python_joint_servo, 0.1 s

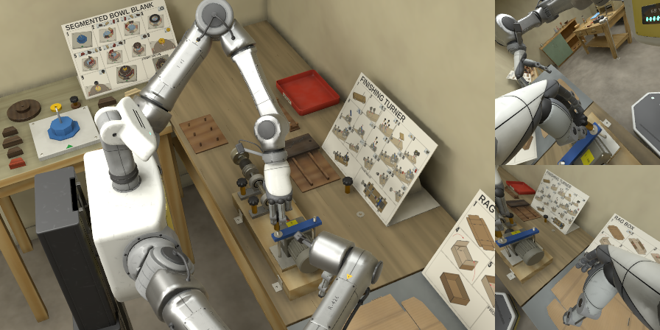R joints 55 91 -45 119 -79 62 -159, 476 -264 248, -22 12 -97, 89 43 -14, 89, tips 10 -2 134, 25 104 136, 6 104 135, -12 104 131. L joints 123 53 -128 126 -19 16 111, 406 -1 234, 0 0 -100, 12 99 0, 23, tips 15 -30 134, 26 -70 135, 6 -70 136, -11 -46 60. Torso joints 710. Base. Camera 127 -1173 1492, 14 73 -66, 96 -26 -9
right.servo_j([0.957, 1.581, -0.789, 2.069, -1.387, 1.076, -2.772])
right.gripper.move(0.089)
right.move_thumb(0.010, -0.002, 0.134)
right.move_index(0.025, 0.104, 0.136)
right.move_middle(0.006, 0.104, 0.135)
right.move_ring(-0.012, 0.104, 0.131)
left.servo_j([2.153, 0.933, -2.229, 2.207, -0.332, 0.287, 1.934])
left.gripper.move(0.023)
left.move_thumb(0.015, -0.030, 0.134)
left.move_index(0.026, -0.070, 0.135)
left.move_middle(0.006, -0.070, 0.136)
left.move_ring(-0.011, -0.046, 0.060)
torso.move(0.710)
base.move(0.000, 0.000, 0.000)

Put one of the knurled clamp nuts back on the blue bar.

right.servo_j([0.958, 1.579, -0.789, 2.067, -1.388, 1.077, -2.772])
right.move_middle(0.006, 0.105, 0.135)
right.move_ring(-0.012, 0.105, 0.131)
left.servo_j([2.152, 0.933, -2.228, 2.206, -0.332, 0.289, 1.933])
left.gripper.move(0.008)
left.move_thumb(0.014, -0.044, 0.130)
left.move_index(0.025, -0.064, 0.133)
left.move_middle(0.006, -0.063, 0.133)
